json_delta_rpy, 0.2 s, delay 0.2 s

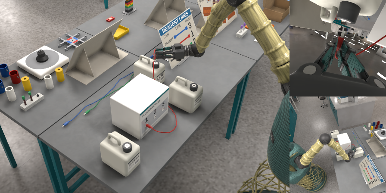R 754 -568 235, 98 16 -5, -17 99 0, 13. Base. Camera 680 1079 1396, 7 -74 -67, -100 -9 0

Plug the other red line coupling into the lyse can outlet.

{"arm": {"position": {"x": 0.0, "y": 0.0, "z": -7.1}, "grip": 0.00}}
